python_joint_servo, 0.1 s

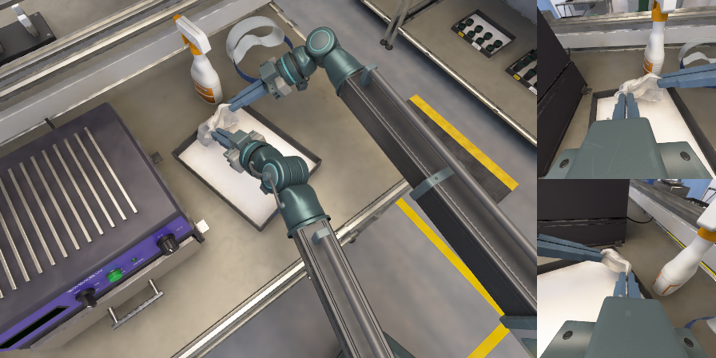R joints 20 216 220 60 -78 -84, 952 -282 994, 48 73 -49, 84 -55 1, 2. L joints -27 151 200 -32 -36 38, 924 -200 994, 86 -10 -50, -11 -99 0, 2. Torso joints 624. Camera 593 12 1628, 25 -29 -92, -76 -65 0
right.servo_j([0.347, 0.216, 0.220, 1.045, -1.364, -1.464])
right.gripper.move(0.002)
left.servo_j([-0.480, 0.151, 0.200, -0.563, -0.624, 0.662])
left.gripper.move(0.002)
torso.move(0.624)

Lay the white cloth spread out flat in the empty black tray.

right.servo_j([0.342, 0.208, 0.212, 0.943, -1.410, -1.471])
right.gripper.move(0.000)
left.servo_j([-0.491, 0.145, 0.193, -0.478, -0.720, 0.601])
left.gripper.move(0.005)
